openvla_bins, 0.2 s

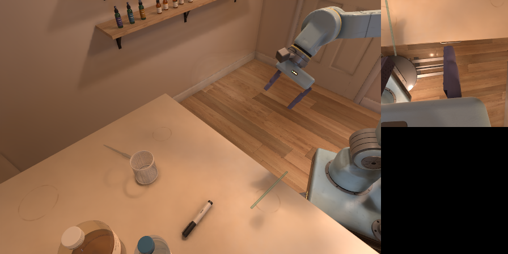R 228 -113 650, -55 72 42, -70 -67 23, 72. Base. Camera 718, -6 -69 -72

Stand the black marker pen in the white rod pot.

128 128 128 128 128 128 255 172 109 148
